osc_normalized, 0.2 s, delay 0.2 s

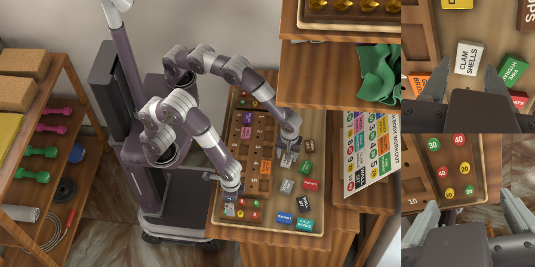R 343 -329 922, -1 1 -100, 0 -100 -1, 94. L 527 -63 838, -1 0 -100, 98 -18 -1, 54. Base. Camera 514 -1093 2443, -18 56 -81, 98 17 -10

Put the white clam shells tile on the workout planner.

[0.000, 0.000, 0.000, 0.000, 0.000, 0.000, -1.00, 0.001, 0.001, -0.087, 0.000, 0.000, 0.000, -0.14, 0.000, 0.000, 0.000]
